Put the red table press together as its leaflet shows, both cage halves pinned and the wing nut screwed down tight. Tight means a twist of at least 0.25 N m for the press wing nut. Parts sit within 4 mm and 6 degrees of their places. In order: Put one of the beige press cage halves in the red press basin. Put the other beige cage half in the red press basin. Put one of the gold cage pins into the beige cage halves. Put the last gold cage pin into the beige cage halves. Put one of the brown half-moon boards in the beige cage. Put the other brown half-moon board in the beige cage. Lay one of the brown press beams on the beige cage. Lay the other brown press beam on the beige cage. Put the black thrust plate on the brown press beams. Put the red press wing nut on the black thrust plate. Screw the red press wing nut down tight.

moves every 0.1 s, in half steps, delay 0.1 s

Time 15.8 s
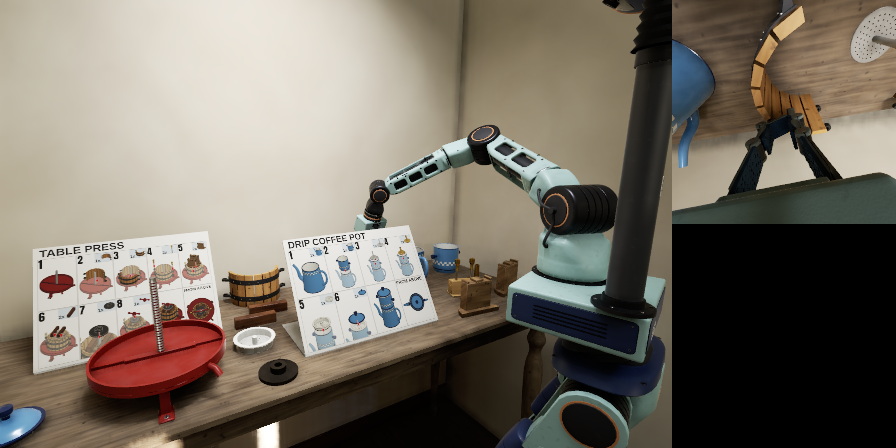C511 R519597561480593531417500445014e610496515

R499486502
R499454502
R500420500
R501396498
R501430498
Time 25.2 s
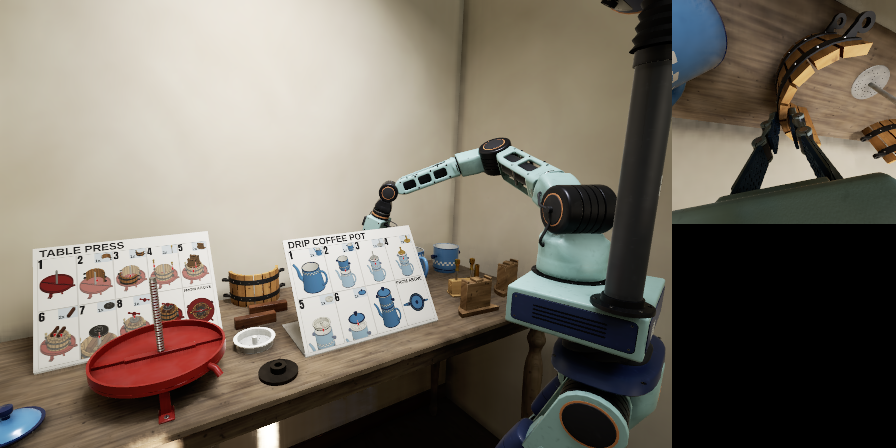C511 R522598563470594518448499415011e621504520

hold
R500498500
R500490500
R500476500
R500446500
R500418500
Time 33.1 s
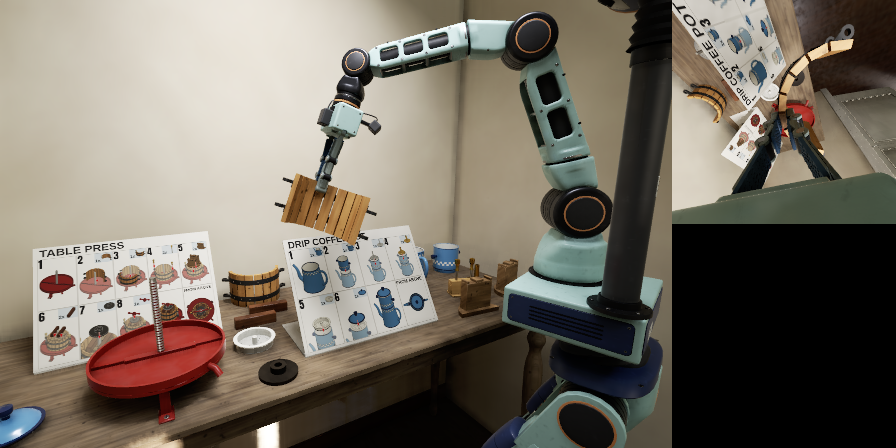C511 R487518454467594488535500407011e595447441

B506522500
B507524500
B507526500
B508528500
B508531500
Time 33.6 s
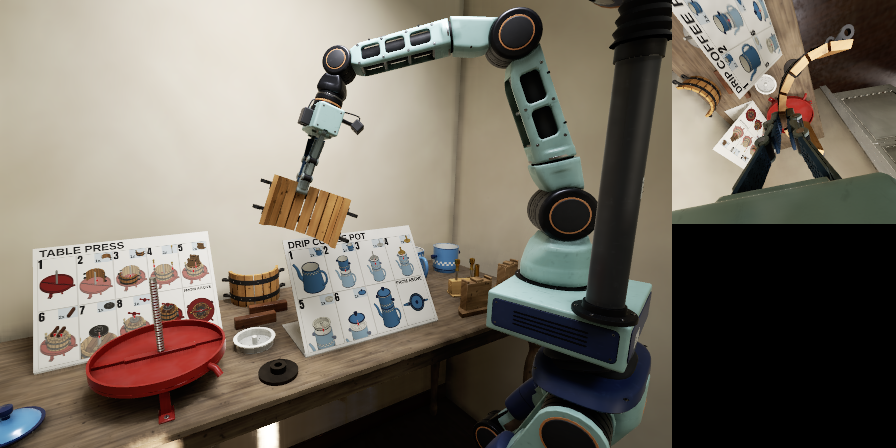C511 R475518448467594488535500407011e581447433

B509533500
B509534500
B510536500
B510537501
B510538501
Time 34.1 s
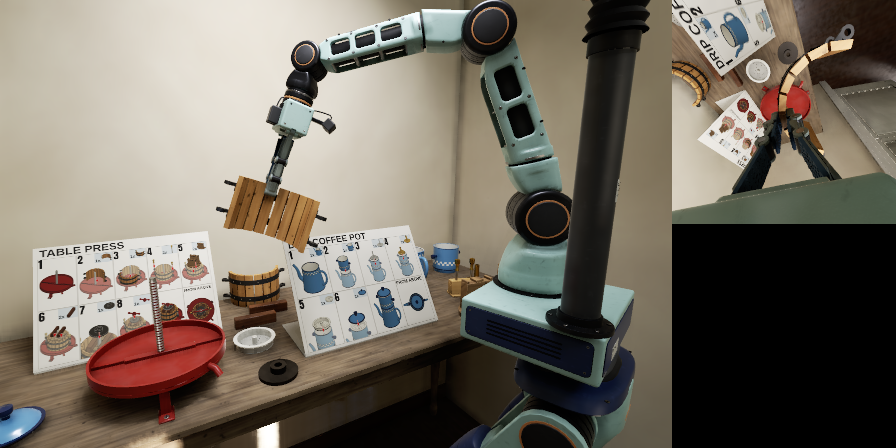C511 R460518440467594488535500407011e568447426

B510538500
B510539500
B510539500
B511538500
B510537500
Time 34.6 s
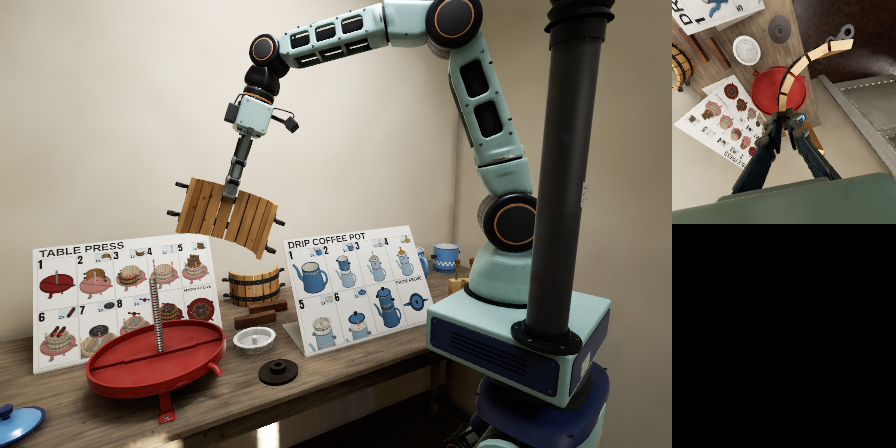C511 R440518429467594488536500407011e548447416

B510537500
B510536500
B509534500
B509533500
B508531500
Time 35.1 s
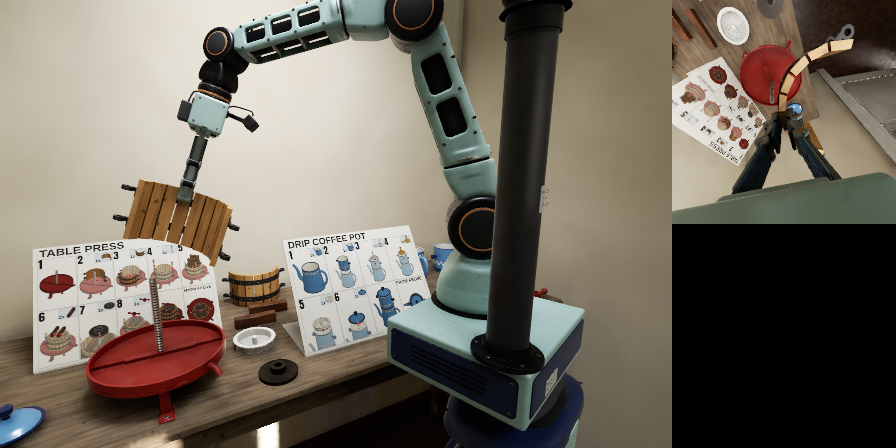C511 R421518419467594488536500407011e530447406

B508529500
B507527500
B507524500
B506521500
B505518500
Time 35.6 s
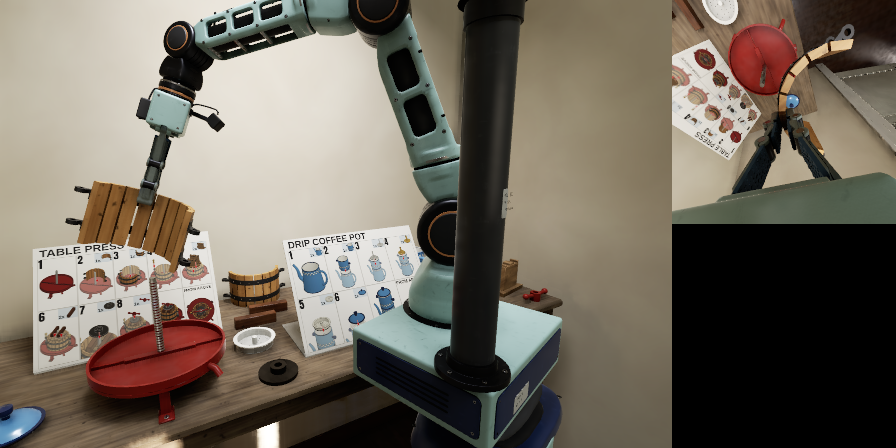C511 R407518412467594488536500407011e515447398

B504516500
B503513500
B502509500
B502506500
hold
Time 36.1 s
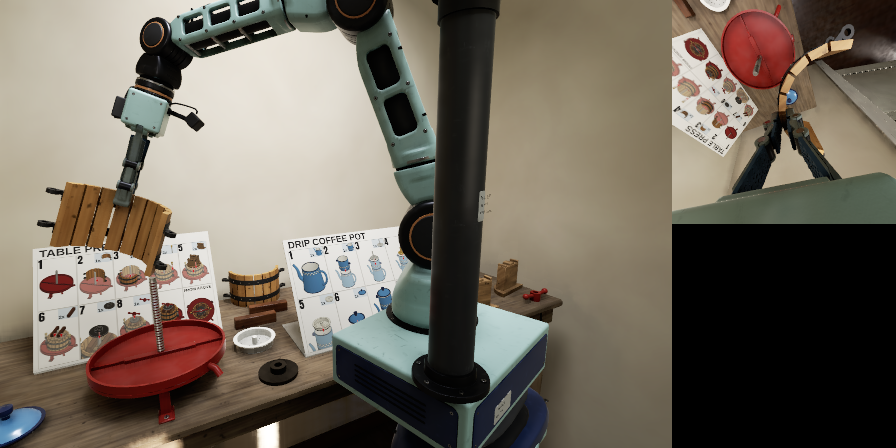C511 R400518408467594488536500407011e508447394

hold
hold
hold
hold
R491500511501496498500
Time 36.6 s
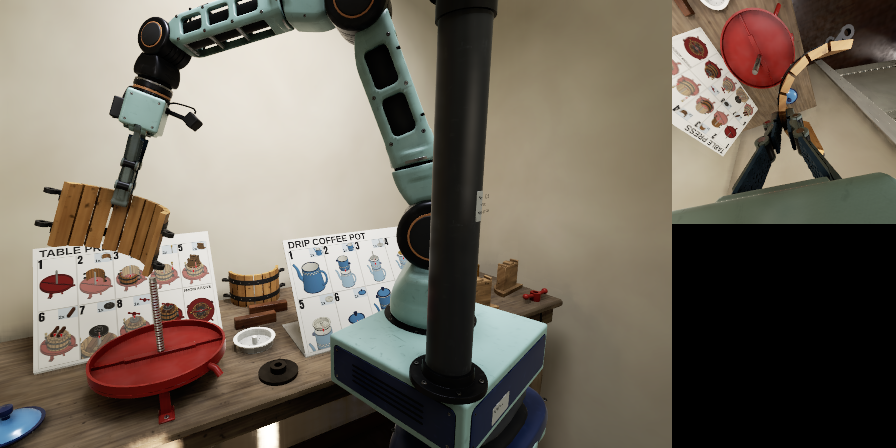C511 R399518408467594488536500407011e508447394

R479502527504490498500
R467508552508482498500
R462512573514474499500
R462514584519470500500
R462518587521470496500
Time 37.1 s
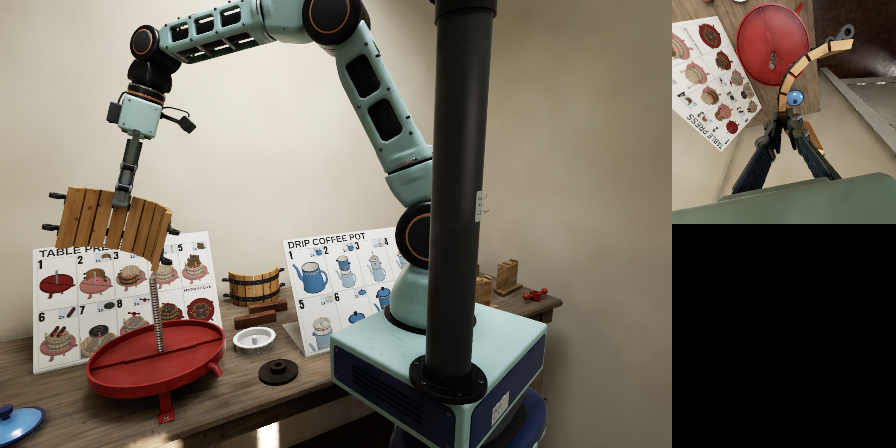C511 R392520420471595491551507414011e495454401

R464534581519472488500
R466556568516476481500
R474586547509484480500
R483608532504488481500
R489614522502492485500
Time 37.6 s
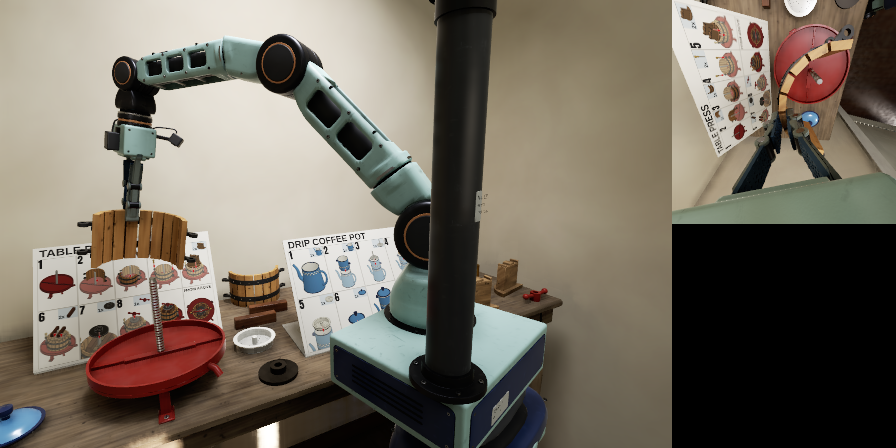C511 R384533438485599499569509428011e477468409

R494610518501494487500
R496606514499496486500
R495600513499496486500
R495574509501496491500
R500546504500498496500
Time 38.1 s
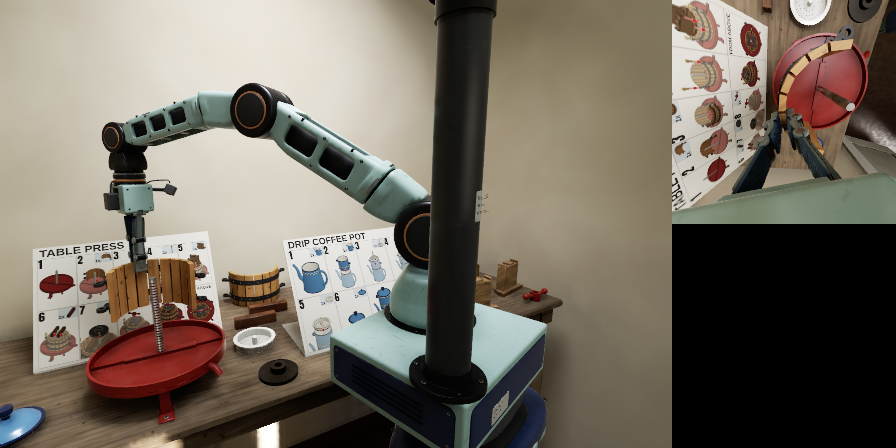C511 R381566443500600498574499433011e463487414

R501516503
hold
R500498500501500498500
hold
hold
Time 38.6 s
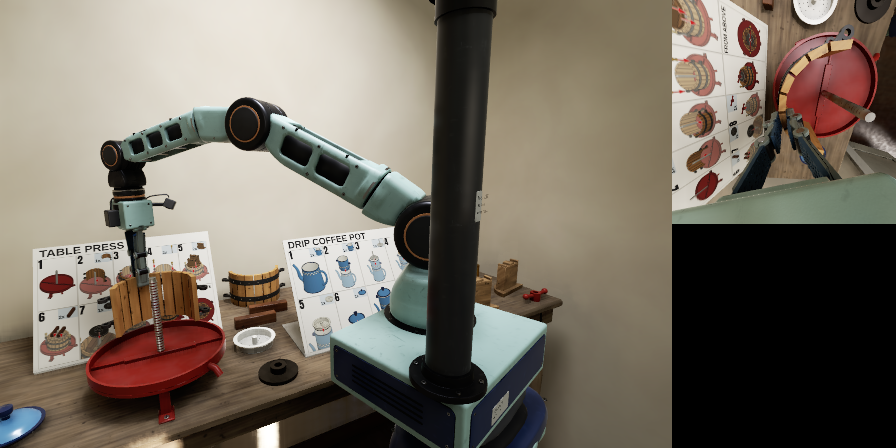C511 R381570444501600499574498433010e462489415

hold
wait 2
R504504493
R506510485
R511516478
R513524475
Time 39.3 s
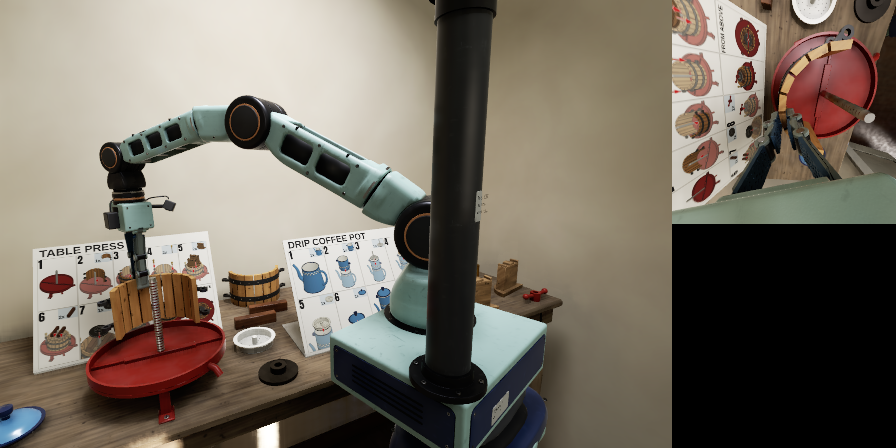C511 R382572442501600499574498433011e463486413

R511526478500502500500
R506526485
R504524493
R501518498
R500510500
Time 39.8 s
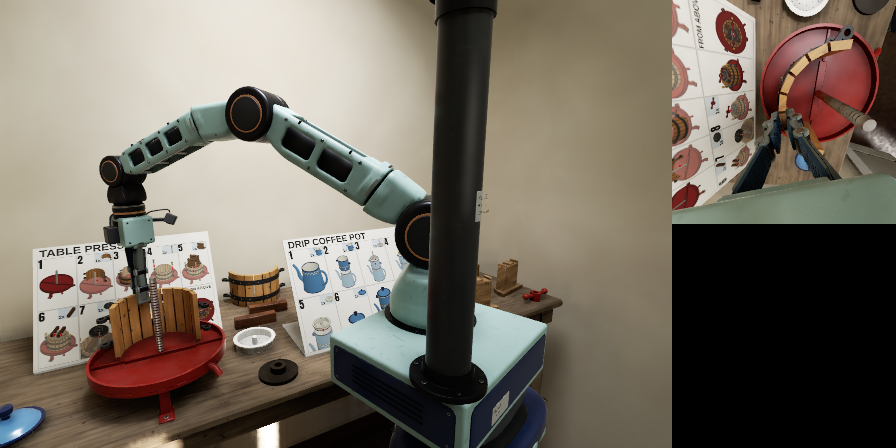C511 R384579438501600499574499433011e463485412

R501504498
R503502495
R504500493
hold
R503498499
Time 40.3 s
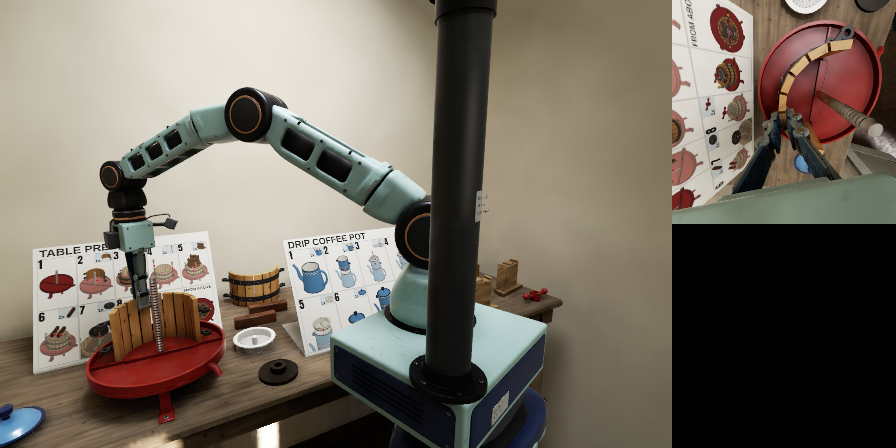C511 R384581437501600499574499433011e463485411

hold
hold
R500498500
hold
R501500498500500500523
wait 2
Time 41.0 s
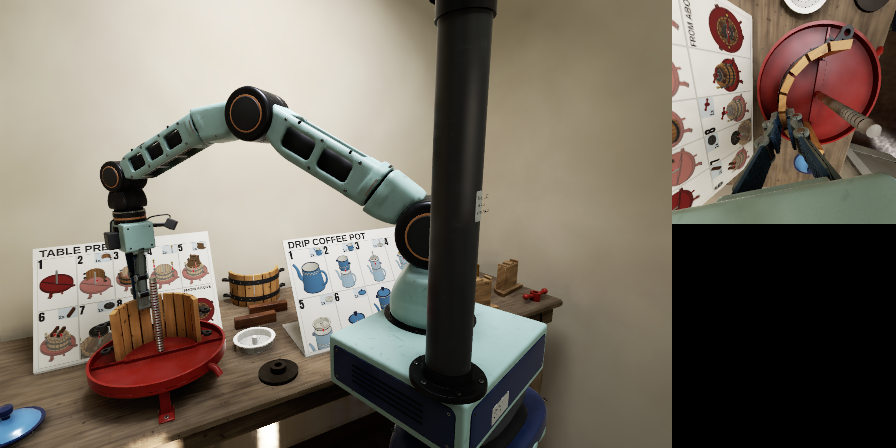C511 R384581436501600499574499433015e463485411

hold
hold
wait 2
R499496502
R499488502
R502472501
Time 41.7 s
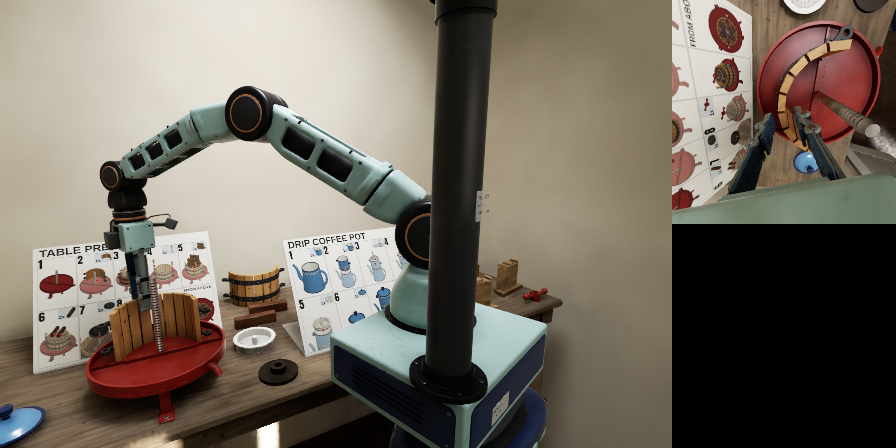C511 R384581436501600499574499433034e463485411

R502458504
R508448521503504507500e522468494
R518450541504508509500e533456499
R529460557501512505500
R532478568500514500500
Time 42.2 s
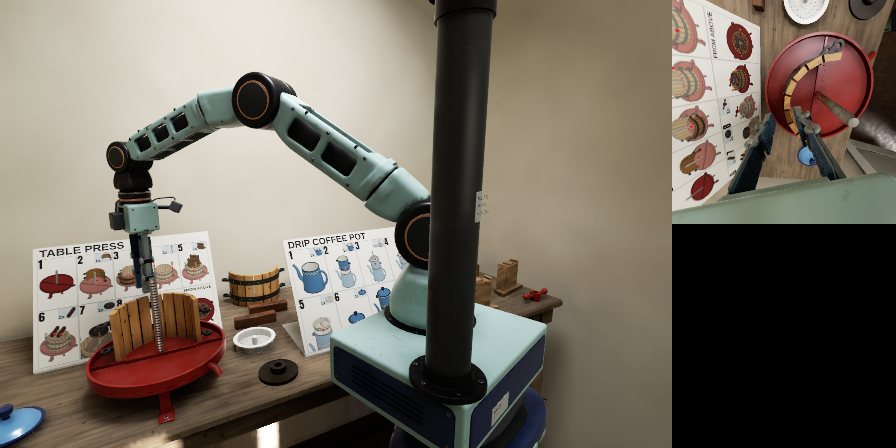C511 R386570441497600501572503431034e468478411

R526492555497510493500
R517494538496506491500
R508498518497504493500
hold
hold
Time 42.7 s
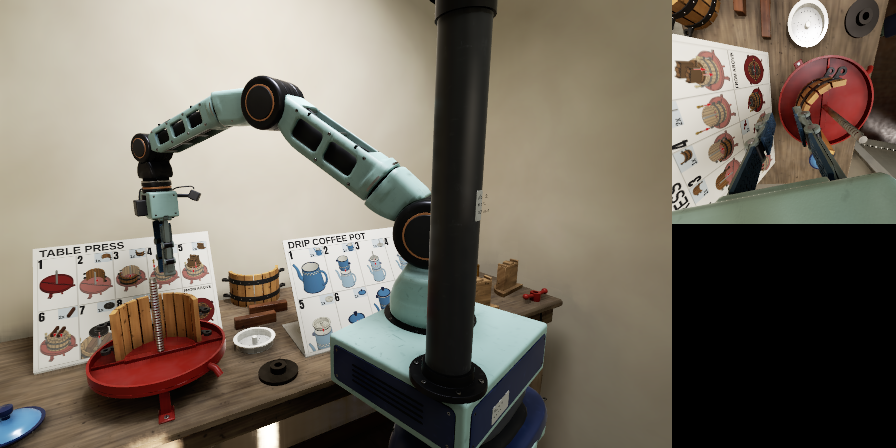C511 R392566454501600499566499425034e469479417

hold
hold
B500495500
B501488500
R503498502 B502480500
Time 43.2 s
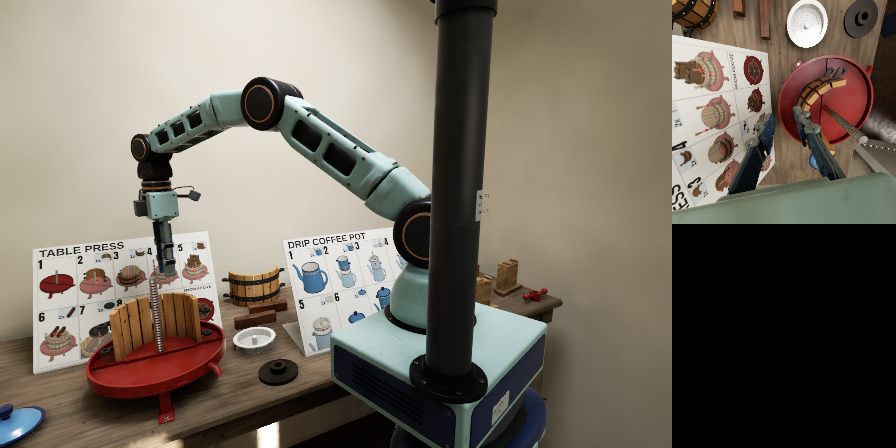C511 R392566454501600499566499425034e470480417

B503474501
B503470501
B503469501
B503472500
R498500499 B502475500
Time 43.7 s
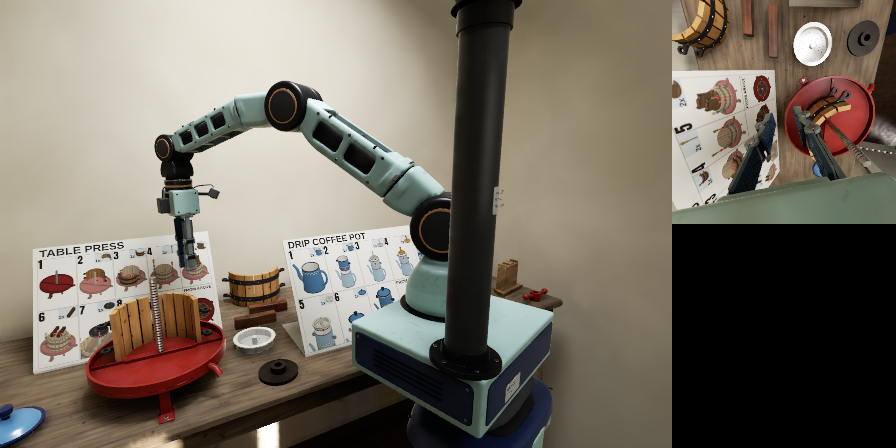C511 R402566464501600499566499425034e479479428

B502482500
B501489500
hold
hold
hold
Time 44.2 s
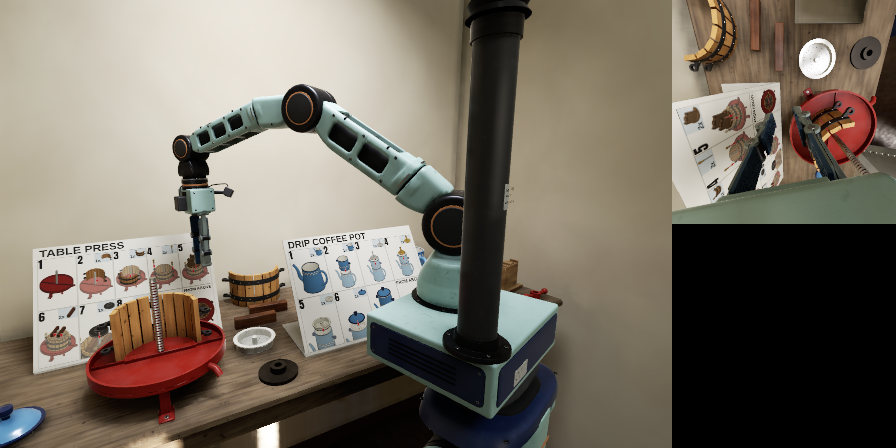C511 R408566471501600499566498425034e485479434

hold
hold
hold
R506502510500502507500
R514506527502504515500
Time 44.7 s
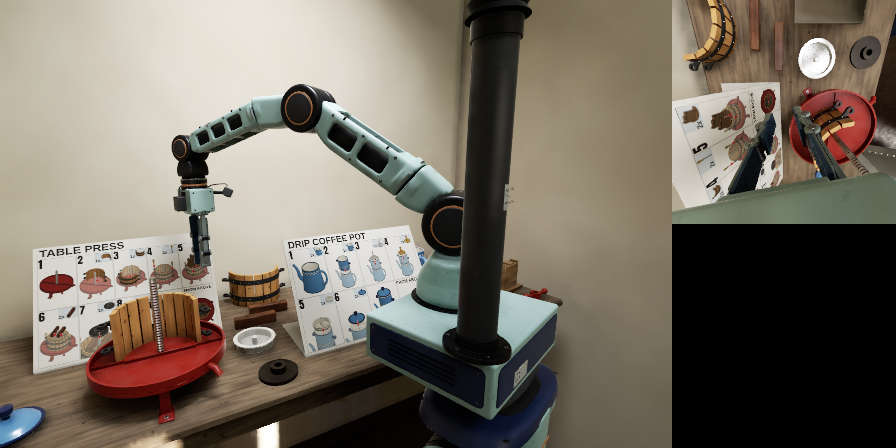C511 R408567471499600499565500424034e486478434

R529512552503508527500
R541518573503512534500
R548520587499514532500
R553524592494514526500
R554530597486516515500
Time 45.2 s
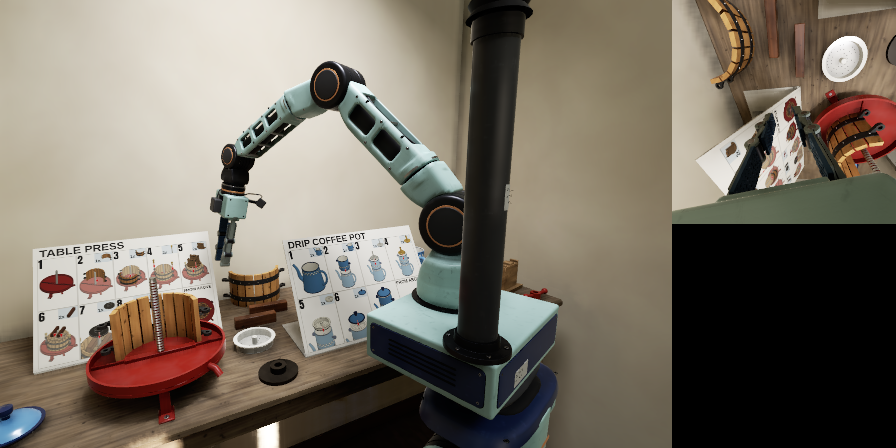C511 R417571489475597501556516419034e499468440

R556532601480516507500
R553530594477516503500
R551528586478514501500
R545526578484514504500
R536524568488512505500
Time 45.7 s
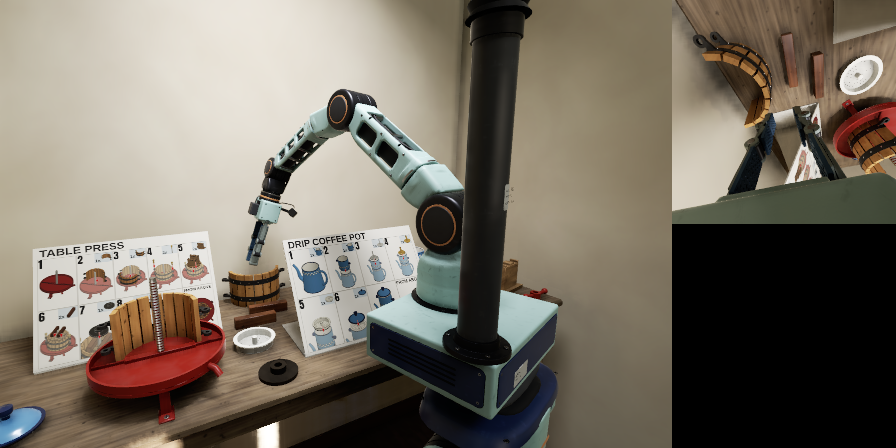C511 R432579514469594488543503410034e507477460

R528516547492508505500
R514510527497506505500
R506504510
hold
hold
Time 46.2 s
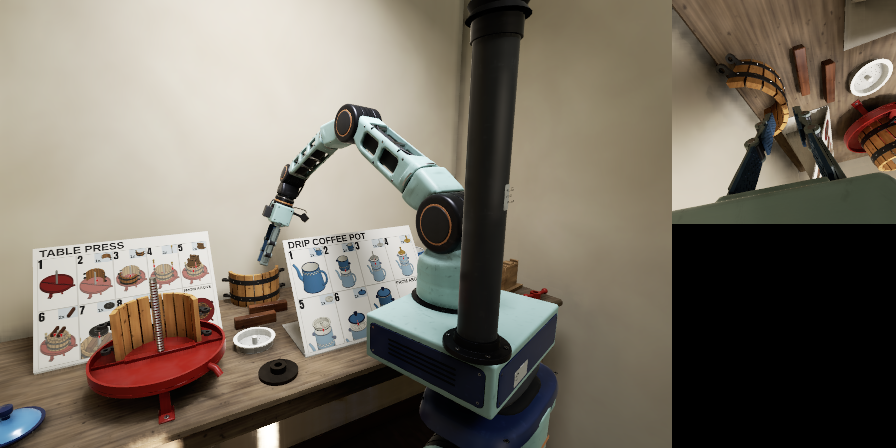C511 R437582523464592485537500407034e511484469

hold
hold
R497514498
R491532495
R485550491502500501500
R481558489
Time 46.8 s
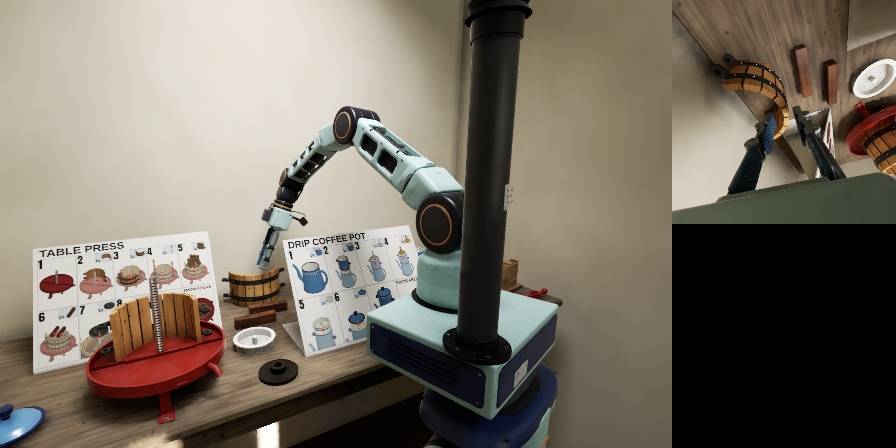C511 R435588522464592486537500407034e510487470

R482550492e478524501
R487538495
R490524497
R495516497
hold
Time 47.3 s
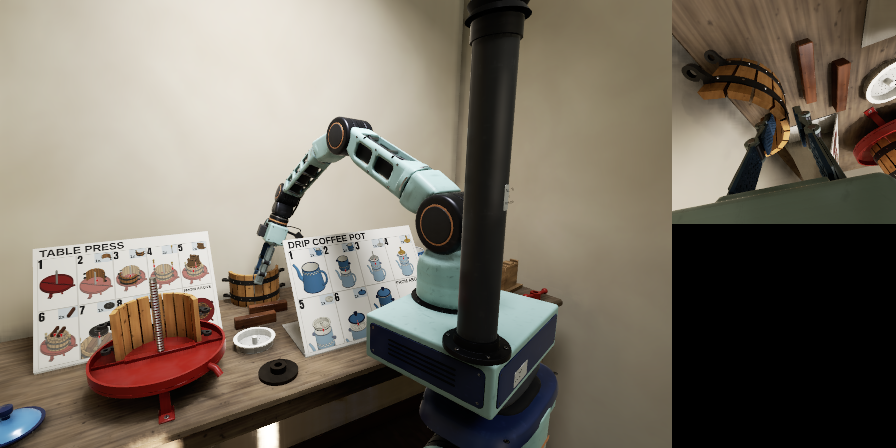C511 R432597521464592486537500407034e506491470

hold
hold
R500500500500500500466
hold
hold
hold
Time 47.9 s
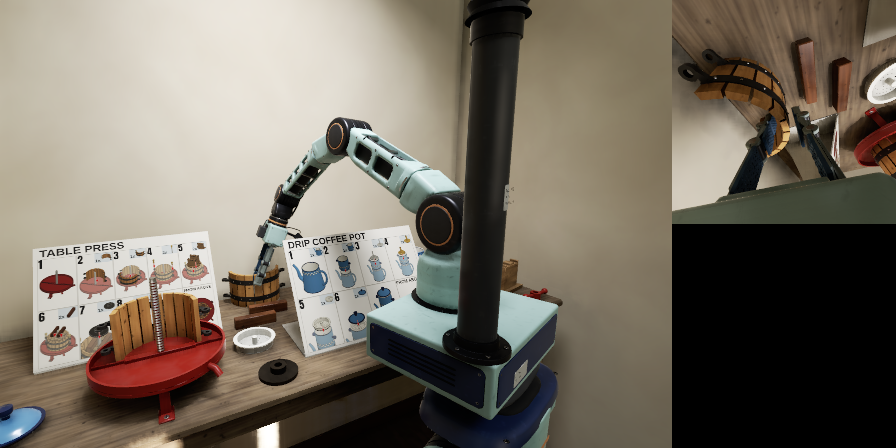C511 R432598521464592486537501407020e506491470

hold
hold
R501496503
R501486503
R500460500
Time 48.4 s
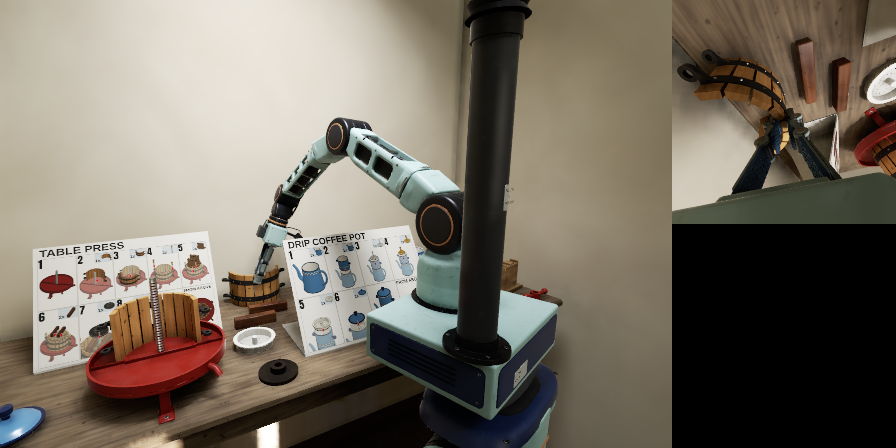C511 R432598521464592486537500407011e506492470

R500422500
R500410500
R500428500
R499458502
R499482502
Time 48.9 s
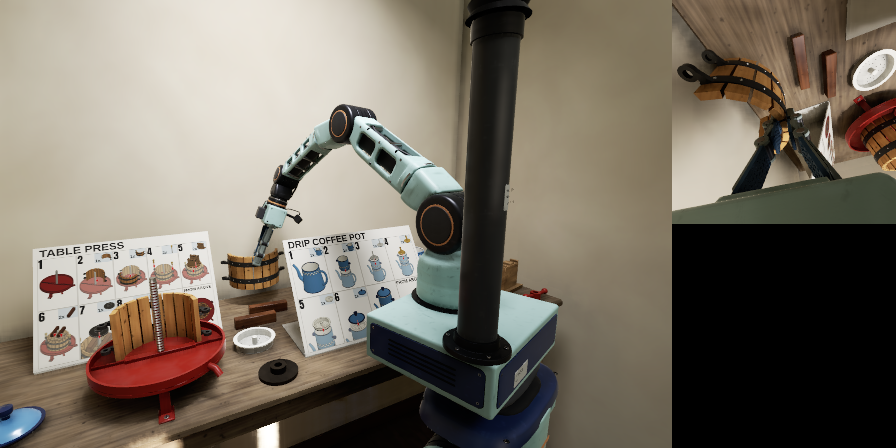C511 R432581521464592486537500407011e508484467

hold
hold
hold
R500482496
R501460491
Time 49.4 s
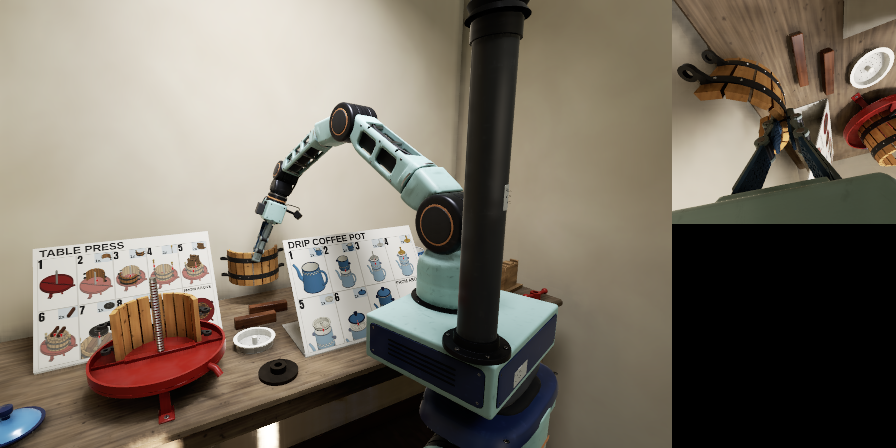C511 R432579521464592486537500407011e508483467

R498432485
R497412482
R497392477
R496380475
R495374474500498500500
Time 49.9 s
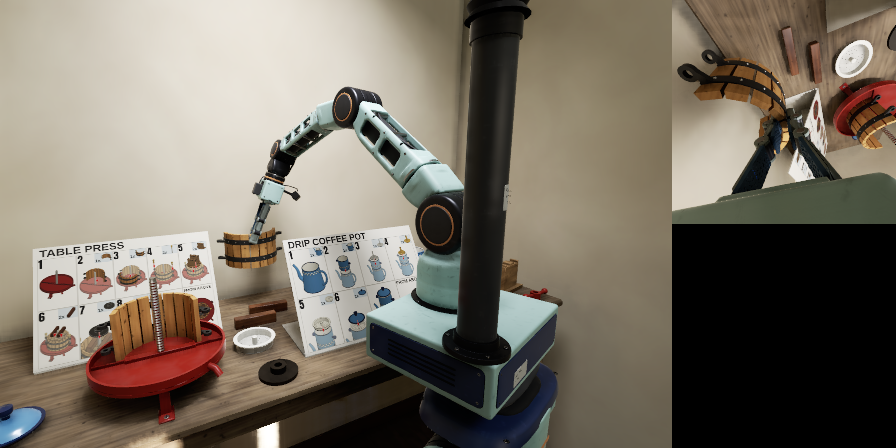C511 R431557516464592486537500407011e512472458

R494378471
R493390461
R493404449
R488432430
R485464415500498500500
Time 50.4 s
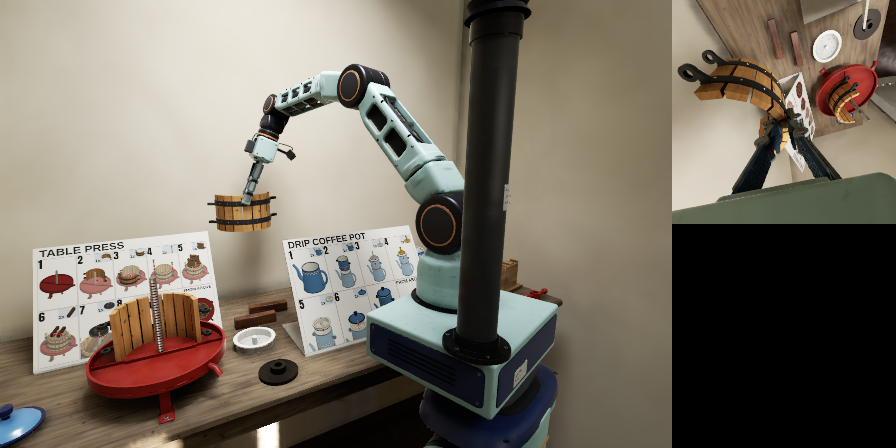C511 R429527505464592486538501407011e515463448

R481488395500496500500
R478502385
R473508381500496500500
R468508381
R462508384500496500500
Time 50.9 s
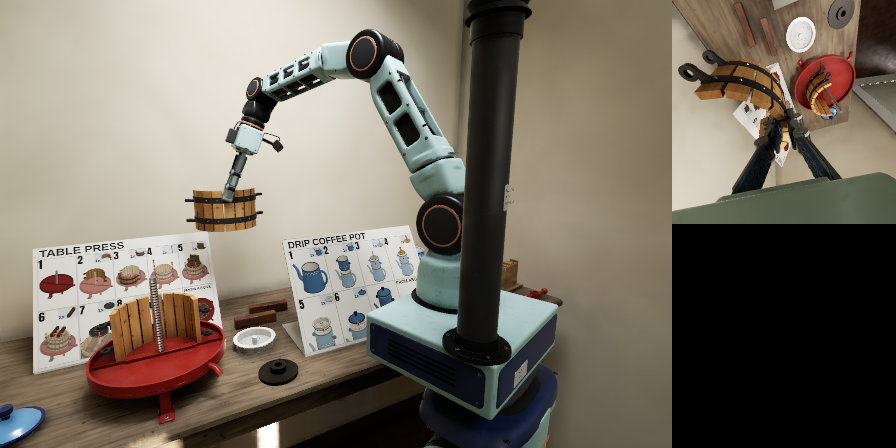C511 R423526475464592485540501408011e519453432

R459508389
R458508387
R461508382499496502500
R466508377
R469510375e491494460
